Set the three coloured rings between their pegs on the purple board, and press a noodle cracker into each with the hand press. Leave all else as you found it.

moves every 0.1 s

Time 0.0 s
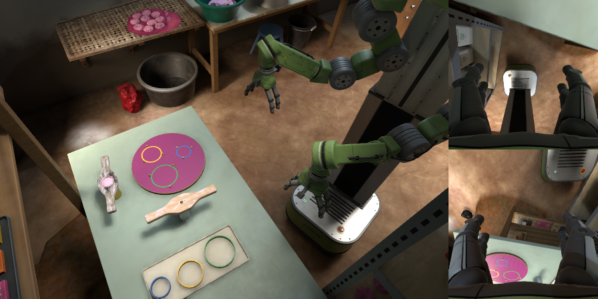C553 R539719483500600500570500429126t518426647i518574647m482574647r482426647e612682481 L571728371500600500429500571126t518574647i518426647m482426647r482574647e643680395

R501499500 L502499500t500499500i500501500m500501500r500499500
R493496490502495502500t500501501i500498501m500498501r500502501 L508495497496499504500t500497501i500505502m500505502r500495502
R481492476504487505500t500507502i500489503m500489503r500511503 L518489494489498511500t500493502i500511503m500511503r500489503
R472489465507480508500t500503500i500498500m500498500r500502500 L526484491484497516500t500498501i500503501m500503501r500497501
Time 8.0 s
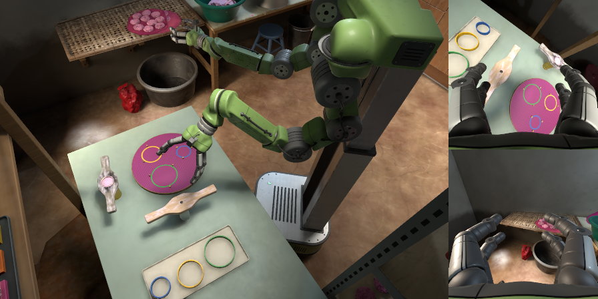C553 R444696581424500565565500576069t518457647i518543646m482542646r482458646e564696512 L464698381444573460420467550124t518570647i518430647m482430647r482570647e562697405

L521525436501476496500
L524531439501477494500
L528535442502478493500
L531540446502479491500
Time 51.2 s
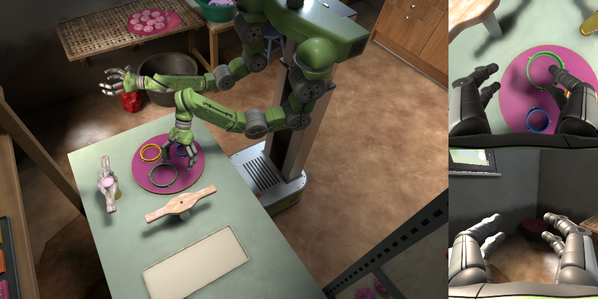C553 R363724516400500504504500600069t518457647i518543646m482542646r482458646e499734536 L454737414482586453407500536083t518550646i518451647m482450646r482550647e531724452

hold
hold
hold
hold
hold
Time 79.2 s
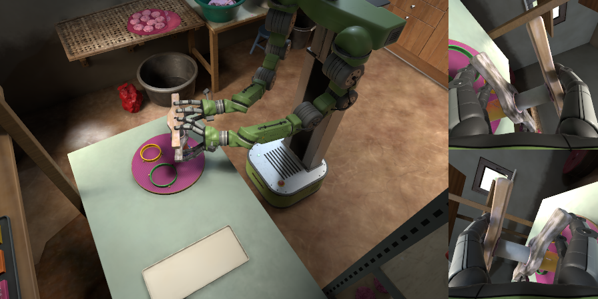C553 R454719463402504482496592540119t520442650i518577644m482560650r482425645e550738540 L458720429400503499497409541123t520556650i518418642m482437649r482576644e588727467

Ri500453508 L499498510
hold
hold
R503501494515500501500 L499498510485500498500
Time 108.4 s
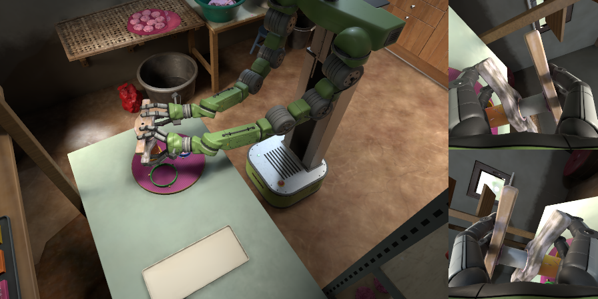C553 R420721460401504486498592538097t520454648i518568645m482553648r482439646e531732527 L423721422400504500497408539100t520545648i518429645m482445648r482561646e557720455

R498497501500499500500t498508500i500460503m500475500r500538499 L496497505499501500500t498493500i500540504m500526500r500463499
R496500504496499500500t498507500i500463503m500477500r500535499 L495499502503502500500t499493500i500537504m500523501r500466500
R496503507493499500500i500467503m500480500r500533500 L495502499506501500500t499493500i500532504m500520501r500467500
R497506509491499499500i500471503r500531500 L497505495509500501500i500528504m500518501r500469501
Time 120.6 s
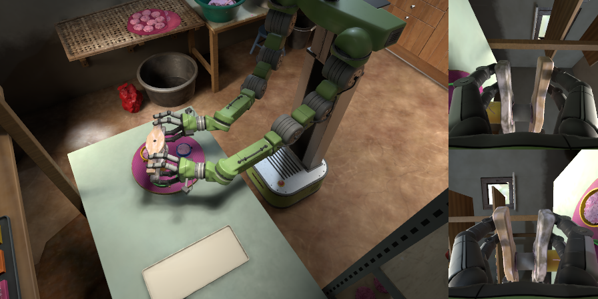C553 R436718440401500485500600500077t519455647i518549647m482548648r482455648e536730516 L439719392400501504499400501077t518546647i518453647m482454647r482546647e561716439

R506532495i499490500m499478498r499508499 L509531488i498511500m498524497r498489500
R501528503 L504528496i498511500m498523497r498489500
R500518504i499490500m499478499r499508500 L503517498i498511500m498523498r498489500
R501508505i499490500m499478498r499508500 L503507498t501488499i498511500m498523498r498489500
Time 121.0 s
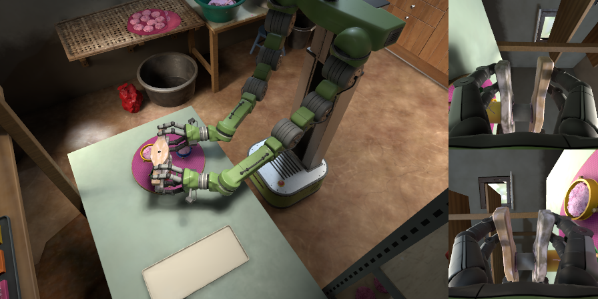C553 R438730437401500485500600500077t519455647i518549647m482548648r482455647e536732515 L440730389400501504499400501077t518546647i518453647m482454647r482547647e562720437

Ri499490500m499478498r499508500 Li498511500m498524498r498489500
Ri499490500m499478498r499509500 Li498510500m498523498r498489500
Ri499491500m499479499r499509500 Li498510499m498523497r498489499
Rt500508500i499493500m499484499r499507500 L502500497t501492500i498508500m498517499r498491500
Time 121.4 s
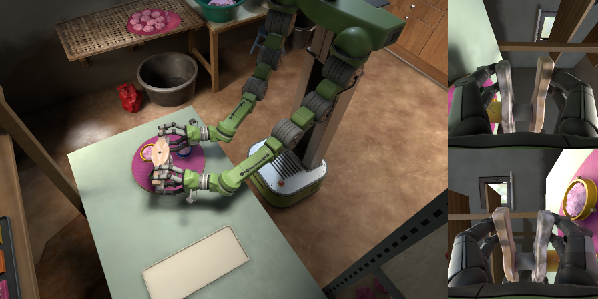C553 R438730437401499485499600500077t519455647i518548647m482548648r482454647e537733515 L440731389400500504500400501077t519546647i518453647m482454647r482547647e562720437

R499501504t500503500i500498500m500495500r500502500 L502501497t500497500i499503500m499506500r499497500
Rt500499500i500501500m500501500r500499500 Lt500501500i500499500m500499500r500501500
Rt500499500i500502500m500502500r500499500 Lt500501500i500498500m500498500r500501500
Rt500499500i500502500m500502500r500498500 L502501500500500500500t500501500i500498500m500498500r500502500
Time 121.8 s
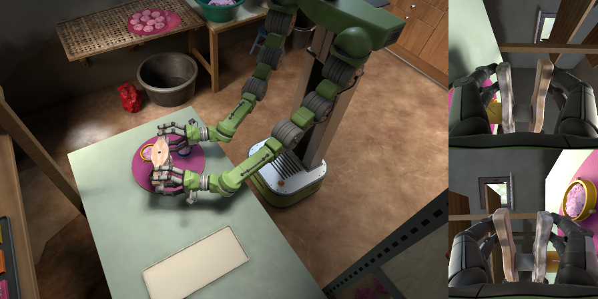C553 R438730438401500485500600499081t518452647i518550647m482549648r482452647e536733516 L441731388400500503500400500081t519549647i518452647m482452647r482549647e562720436

R502500502500501500500t500498500i500503500m500502500r500498500 L501500502500501500500t500502500i500498500m500498500r500502500
R503499502500502500500t500493500i500506500m500506500r500494500 L499499502500502500500t500506500i500494500m500494500r500506500
R504499502499503500500t500490500i500507500m500508500r500492500 L499499502500503500500t500508500i500492500m500492500r500507500
R504499502499503500500t500503499i500498499m500499499r500501499 L499498502t500496499i500502499m500502499r500498499
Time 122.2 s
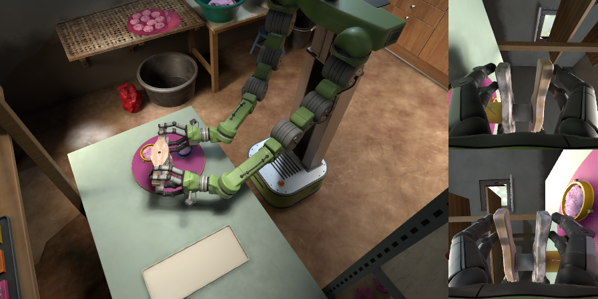C553 R439730438401500488500600499095t518445647i518556647m482555648r482446648e537732515 L440731388400500506500400500094t519555647i518446647m482446647r482555647e561718435

Rt500508499i500497499m500498499r500502499 L500499502500502500500t500492499i500503499m500503499r500497499
R501497502m500498499 L500497502500501500500
Ri500495500m500496500r500504500 Li500505500m500505500r500495500
Rt500496500i500495500r500505500 Lt500504500i500506500m500505500r500495500
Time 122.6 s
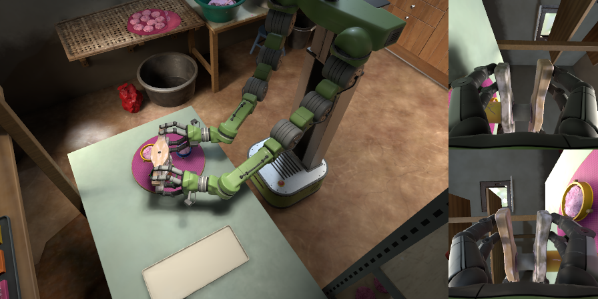C553 R439730439401500489500600499081t518453646i518550646m482551647r482451647e537732514 L440730388400500507500400500080t519547647i518451646m482451646r482549646e560718434

Rt500495500i500494500m500495500 Lm500505500r500495500
Ri500500501m500496500r500505500 Lt500502500i500501500m500501500r500499500
Rt500498500i500501500m500501500r500500499 Lt500493500i500510500m500509500r500490500
Rt500507500i500490500m500492500r500509500 Lt500486500i500519499m500519499r500480499
Rt500515500i500479499m500482499r500518499 Lt500483499i500526497m500526497r500473497
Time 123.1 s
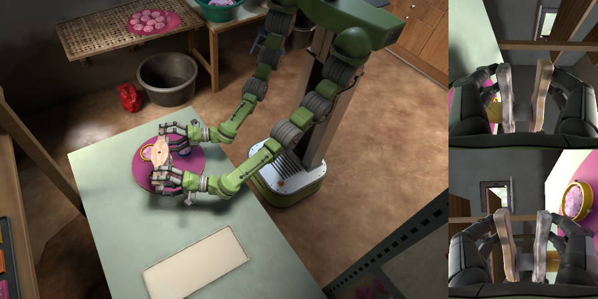C553 R439730439401500489500600499084t518449647i518549647m482550647r482452646e537732514 L440731388400500507500400500075t519546647i518455646m482455647r482546647e560718434

R501498501t500519499i500472497m500473497r500527497 L501497502
R502491501r500527497 L503491502
R504484501 L505483502
R506479501t500515499i500474497 L506478502
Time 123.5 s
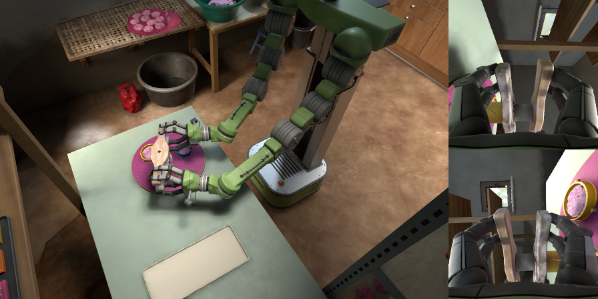C553 R440727438401500489500600499077t518453647i518547647m482548647r482455646e537732514 L440728388400500507500400500076t519546647i518454646m482455647r482546647e561718435

R506481502 L506479502
R504487501 L504485502
hold
hold
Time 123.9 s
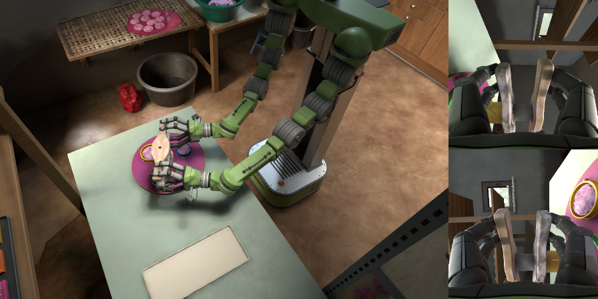C553 R441722438401500489500600498077t518454647i518547647m482547647r482455646e538731514 L442723388400500507500400500076t519546647i518454646m482455647r482546647e562717435

L501498502
hold
hold
hold
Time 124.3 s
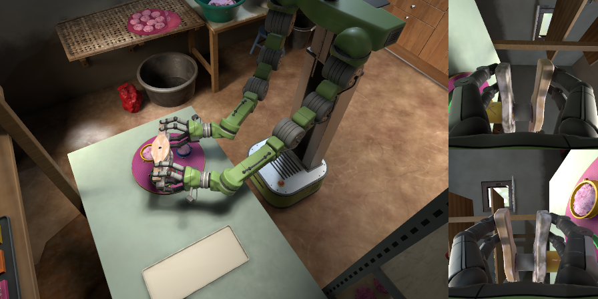C553 R441723438401500489500600498077t518454647i518547647m482547647r482455646e538731514 L442723388400500507500400500076t519546647i518454646m482454647r482546647e562717435

R501498502505500500500 L500498506496500500500
R500499502509500500500t500522497i500463493m500464494r500536493e498494498 L499498511491500500500t500478497i500536493m500536493r500464493
R498499503512500500500t500524496i500459491m500461492r500539491 L498498514488500500500t500476496i500540491m500539491r500460491
R497498503512500500500i500458490r500541490 L497499516487500500500t499476496i500541490
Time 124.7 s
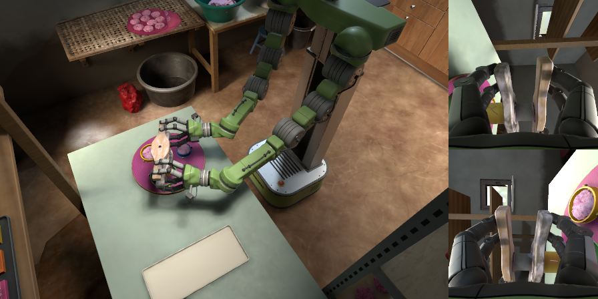C553 R440722439401501490500600507075t519456647i518548647m482546647r482454646e538730515 L441723390400501506500400508076t519544647i518453647m482455647r482547646e563718437

R496500502513499500500i500459491r500540491 L495499516487501500500i500541491
R494499501514499500500i500458491 L494499516486501500500
R493500500514500501500t499520497 L492500515486501500500t499479497
R492500499513500501500 L491500514486501499500
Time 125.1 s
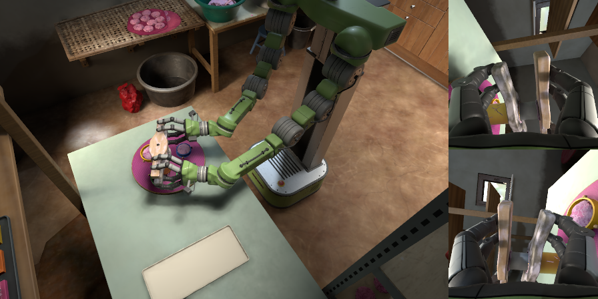C553 R438723440401502490500598519076t520459646i518551646m482544647r482452646e536729515 L439723394400501506500402519076t519542646i518450646m482457647r482549646e562719439

R492499496513499500500 L490499511486501499500
R492498493513499500500 L489499509486501500500
R492499491513499500500 L490499506486501500500
R493499488513499501500 L491500504486501499500
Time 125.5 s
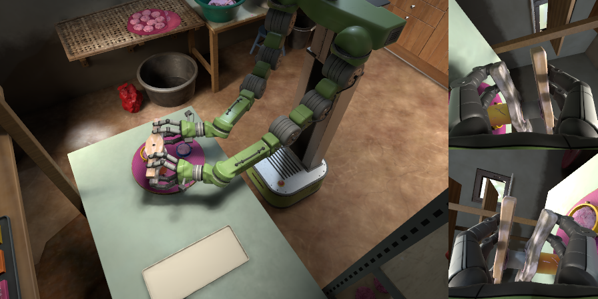C553 R434723439401503490500596527076t520461646i518553646m482543647r482451646e534726513 L435724395400502506500404528076t519540646i518448646m482458646r482550646e559717439

R495500487513499501500t499516497i501454491m501466492r501543491 L493500502486501499500
R497499486514499500500 L495499502486501500500t499484497
R500499484514499500500 L499499500486501500500
R504499484513499501500t499514498i501452492m501468494r501544492 L501499499486501499500
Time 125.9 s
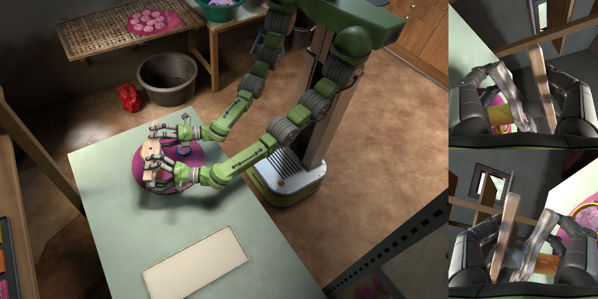C553 R431724434401503491500594534076t520462646i518554646m482541646r482449646e532722508 L433724392400502505499406534076t519538646i518446646m482459646r482551646e557715436

R508499484513499501500 L505500500486502499500t499486498m501533492
R511498485514499500500 L508499501485502499500
R514499487514499500500 L511500503485501500500
R515499491514499501500t499515497m500468493 L512500507485501500500
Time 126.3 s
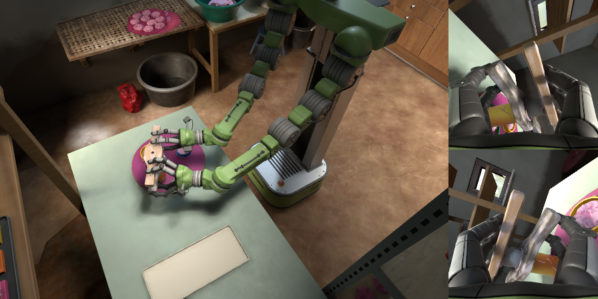C553 R435724429400504491500592539075t520464646i518556646m482540647r482449646e532719505 L436724388400503505499408539076t519537646i518445646m482460646r482552646e558715435

R515499496514499501500 L512500512485501499500
R514498499514499500500 L511499515485501499500
R512499503514499500500 L509500518485502500500t499485497m500533492
R509499504514499501500 L507499519485502500500
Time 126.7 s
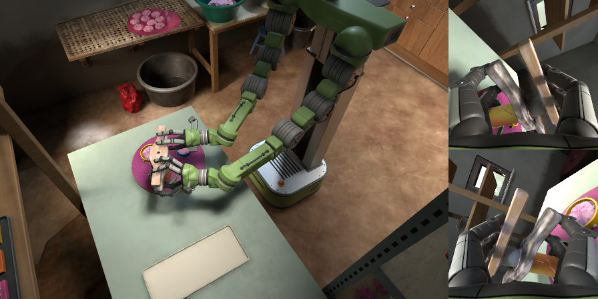C553 R439724430401505491500590543074t520466646i518557646m482539647r482449646e535721506 L441725390400504505499410544075t519535646i518444646m482461646r482552646e562720438

R506499502514499501500 L504500516
L501499512t499487497
hold
hold
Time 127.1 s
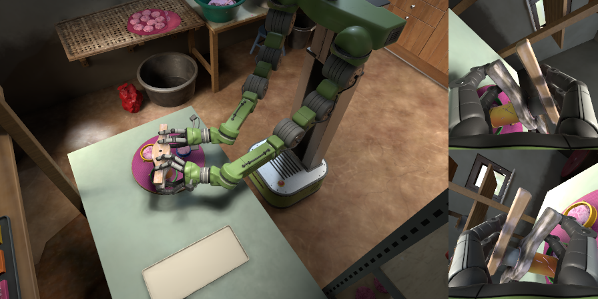C553 R440724432401505491500589546073t520467646i518557646m482538647r482449646e536722508 L442725392400504505499411545073t520533646i518444646m482463647r482552646e564722439

R502499500512499501500 L499499513486501499500
R502499504513499501500 L499499518485501499500
R501499506513499500500 L498499521485501500500
R499499505513499500500 L496499520485501500500
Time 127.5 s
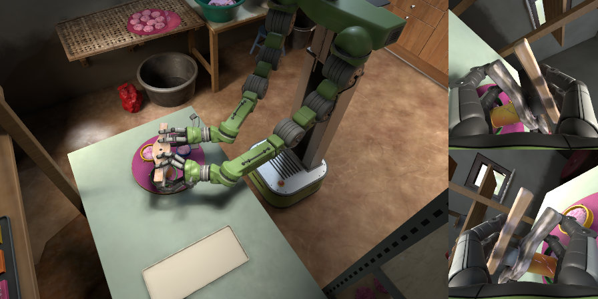C553 R440725434401505491500588548072t520468645i518557646m482537647r482449646e536724510 L442725395400504505499412548072t520532646i518444646m482464647r482552646e564723441

R497499503514499501500i500450491 L494500518
R496500500514499501500 L494500515486502499500
R498499498 L495500513486502499500
R501499497
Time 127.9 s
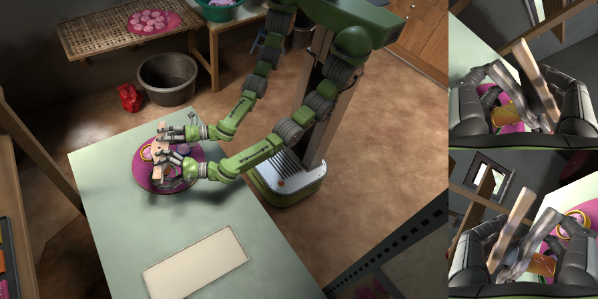C553 R438725436401505491500587550071t520470645i518557646m482536647r482449646e536725511 L439725398400505505499414550071t520531645i518444646m482465647r482552646e564723442

L499498510487501500500
Lm500528492
hold
hold
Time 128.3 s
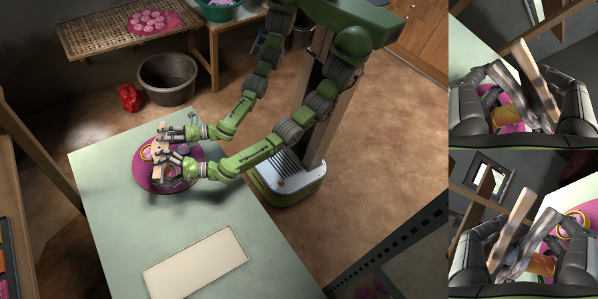C553 R438725436401505491500586550070t519470645i518557646m482536647r482449646e536725511 L440725398400504505499414551070t520531645i518444646m482465646r482552646e564723442

R500497497505499501500t499506498i500452492m500475493r500543492 L498497506494501499500t499493499i500547493m500526493r500457493
R499496499499499501500t499504499i500455494m500479495r500539494 L496496503500501500500t499495499i500544494m500522494r500460494
R498497500496500500500t499502500i500459495m500481496r500536495 L495498500504501500500t499497499i500541495m500520495r500464495
R497501502493500500500i500465497m500485497r500534496 L496502497506501500500i500535496m500517496r500466496
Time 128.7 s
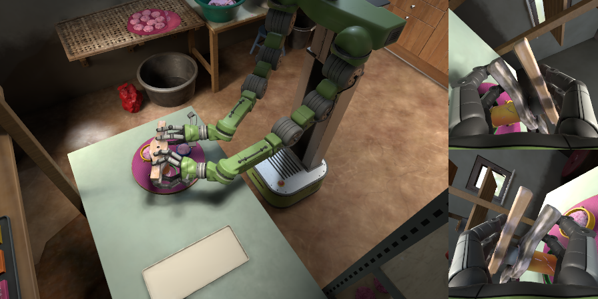C553 R438725436401504490500590543067t519467646i518551646m482534646r482451646e535725511 L438725397400504506499410544068t519533646i518449646m482467646r482550646e562722441

R496503504491500500500i500471497m500487498r500531496 L497503494508500500500t500496499i500530497m500514497r500468496
R496505506489500500500i500475498m500489498r500528497 L497504493510500500500i500526498m500512498r500470497
R497504507488500500500t500505499i500478498r500525497 L499503493512500500500i500522498r500473497
R499505509488500500500i500481499r500522498 L501503494512499500500i500519498r500476498
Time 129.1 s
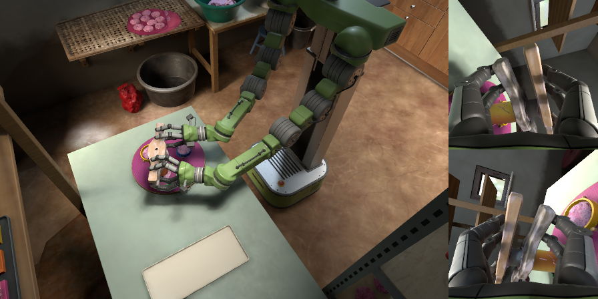C553 R436727436401503490500596526063t518466646i518545647m482535646r482456647e535727512 L436727395400502508500404527063t519535646i518456647m482466646r482545646e560719438

R501505510487500500500i500483499r500519498 L502504493513499500500i500517498r500480498
R501505510486500500500i500486499m500487498r500516498 L502504493513499500500i500515498r500482498
R500506510486501500500i500488499r500514498 L503504492514499500500i500512499m500515497r500485498
R500506510487501500500i500490499m500485498r500512499 L503505492513499500500t500492499i500510499r500487499
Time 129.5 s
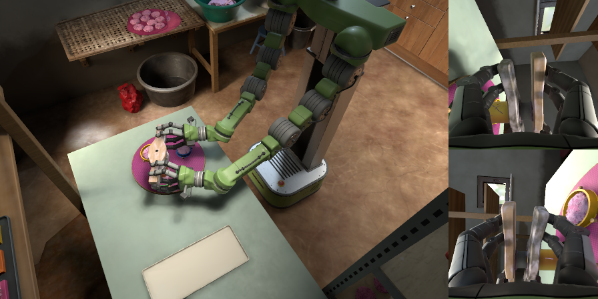C553 R436729439401501489500600507060t518464646i518541647m482538647r482461646e535730514 L436730393400501508500400508061t519537646i518460646m482464646r482540646e558717436

R500507509491501500500t500508498m500483497r500510499 L502506494508499500500m500517497r500489499
R500508506i499493499r499508499 L502506497i500507499r500491499
Ri499494499r499506499 Lm500519496r500492499
Ri499494499r499507499
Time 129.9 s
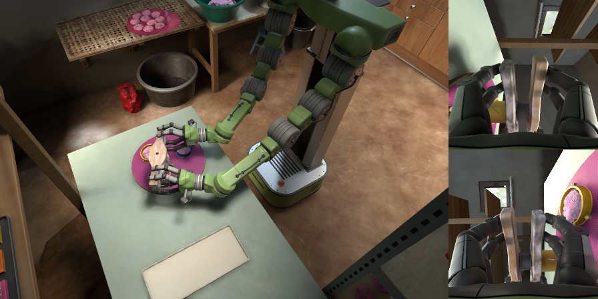C553 R436732440401500489500600499060t518463646i518539647m482539647r482463646e536732515 L436733391400500508500400501061t519537646i518461646m482462646r482538646e558717435

hold
L502499498
hold
hold
R500500505t501507499i499496500m499486498r499505500 L503499499t500493499i500505500m500514498r500494499
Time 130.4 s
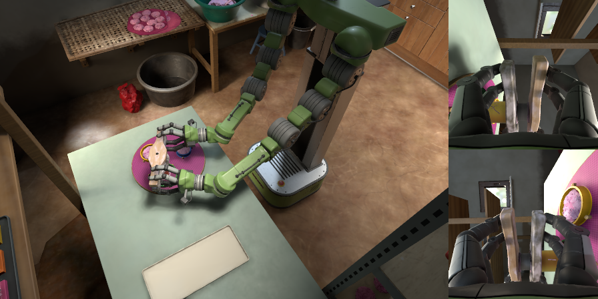C553 R436732440401500489500600500060t518463646i518539646m482539647r482462646e535732515 L436733391400500508500400501061t519538646i518461646m482463646r482539646e558716435

Rt500502500i500499500m500495500r500502500 L503500499t500497500i500502500m500505500r500498500
Rt500499500i500501500m500501500r500499500 L502500499t500501500i500499500m500499500r500501500
Rt500499500i500501500r500499500 L502500499501500500500t500501500i500498500m500499500r500501500
R500500503t500498500i500502500m500502500r500498500 Lt500502500i500498500m500498500r500502500
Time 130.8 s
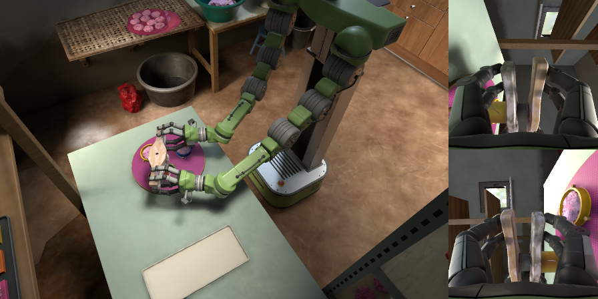C553 R436732441401500489500600499064t518461646i518541647m482541647r482461647e536732515 L436733391400500507500400501064t519540647i518460646m482461646r482540646e557716435

Rt500498500i500503500m500502500r500498500 Lt500502500i500497500m500498500r500502500
Rt500494500i500506500m500505500r500494500 Lt500506500i500494500m500494500r500505500
Rt500493500i500506500m500507500r500493500 Lt500507500i500494500m500493500r500507500
Rr500494500 Lm500494500r500505500
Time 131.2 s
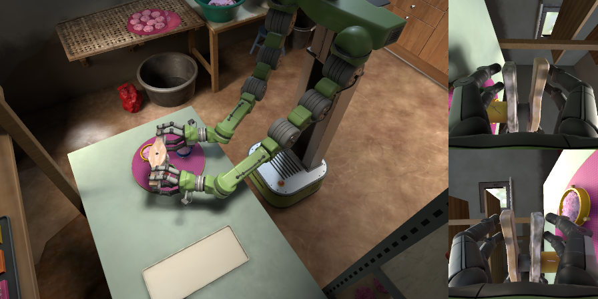C553 R436732441401500490500600499076t518454646i518546647m482546647r482455647e536732515 L437733390400500507500400500076t519546647i518454646m482455647r482546646e557716434

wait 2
Rr500499500
hold
L501498502
R501498501 L501497502
hold
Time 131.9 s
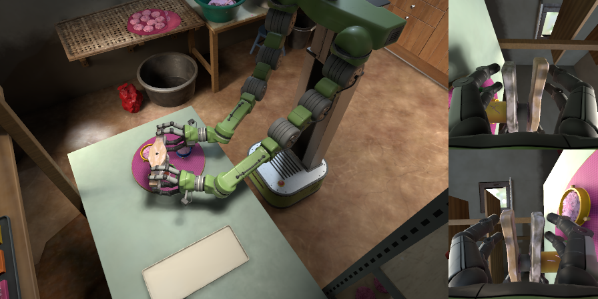C553 R436732441401500490500600499078t518453646i518547647m482548647r482453647e536732515 L437733391400500507500400500079t519548647i518453646m482453647r482547646e557716434

R501498501500499500500t500503500i500497500m500498499r500503500 L502498502500499500500t500496500i500503500m500503500r500497500
Rt500505500i500495500m500496499r500505500 Lt500494500i500505500m500505500r500495500
R500499502i500495500m500496500 L501498503i500505500m500505500r500495500
R500499502t500505500i500495500m500495500r500505500 L501497502t500495500i500505500m500505500r500495500
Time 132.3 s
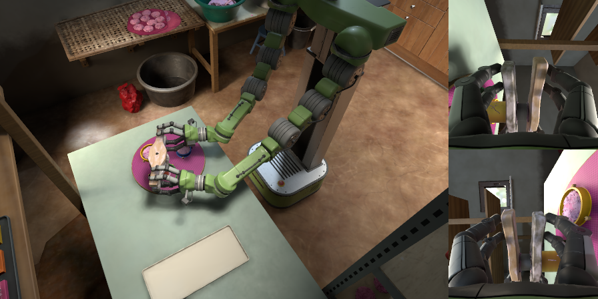C553 R436732441401500489500600499069t518457646i518543647m482544646r482457647e536732516 L437733391400500507500400500069t519542647i518457646m482457647r482543646e558717435

Rt500505500i500495500m500495500r500505500 Lt500495500i500505500m500505500r500495500
Rt500505500i500495500m500495500r500505500 Lt500495500i500505500m500505500r500495500
Rt500505500i500495500m500495500r500505500 Lt500495500i500505500m500505500r500495500
Rt500500501i500501500m500499500r500505500 Lt500499500i500501500m500501500r500499500
Rt500502500i500496500m500496500 Lt500494499i500509499m500509499r500491499
Rt500509499i500486498m500487498r500512498 Lt500487498i500519497m500519497r500482497
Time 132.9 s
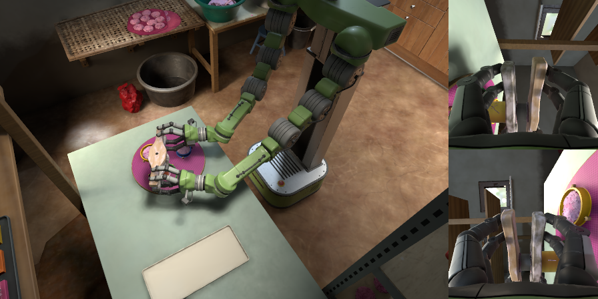C553 R436732441401500489500600499063t518461647i518540647m482541647r482462647e536732516 L437733391400500507500400500061t519538647i518461646m482461647r482538646e558717435

R500498502t500515497i500477496m500477496r500520496 L500497502t500483497i500525495m500525495r500476495
R499492502t500517497i500474495m500475495r500524495 L499491502
R497484502i500475495 L498484502
R496479501t500516497 L497478502
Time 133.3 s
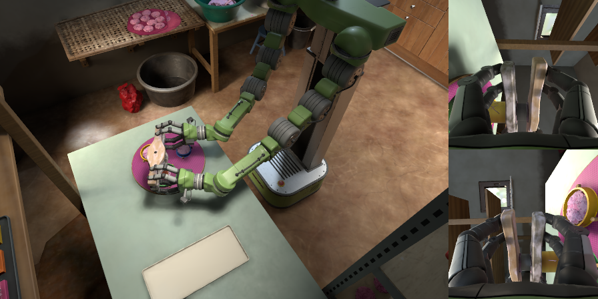C553 R435729440401500489500600499059t518463646i518539646m482539646r482464647e535732516 L436729390400501507500400500059t519537647i518462646m482462646r482537646e558716435

R497480502 L497479502
R499486502 L499486502
R500494502 L501493502
hold
hold
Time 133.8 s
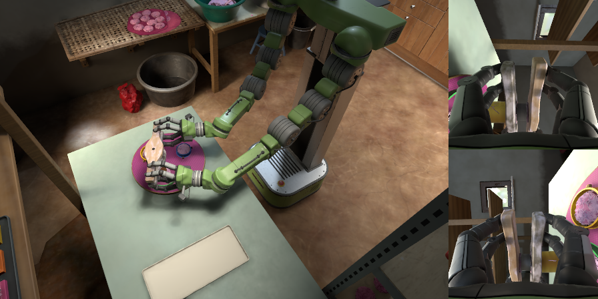C553 R434725441401500489500600499059t518463646i518539646m482539646r482464647e534730515 L435725391400500507500400500059t519537647i518462646m482462646r482537646e557714435

L501498502
hold
hold
R501498503
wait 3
R500498499505500500500t500523494i500465490m500465491r500532490 L501498502495500500500t500477494i500534490m500534490r500467491
